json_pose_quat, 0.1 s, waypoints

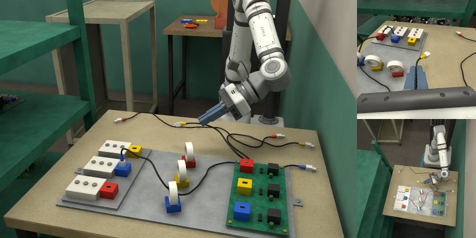R 526 -52 101, 29 -79 -54, -94 -35 0, 3. Base. Camera 1337 72 519, -87 -21 -45, -23 97 0
{"arm": {"position": [0.526, -0.052, 0.101], "rotation": [0.273, 0.720, -0.502, 0.392], "gripper": 0.003}, "base": [0.000, 0.000, 0.000]}

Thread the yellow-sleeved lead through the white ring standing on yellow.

{"arm": {"position": [0.546, -0.024, 0.099], "rotation": [0.272, 0.725, -0.483, 0.409], "gripper": 0.000}}
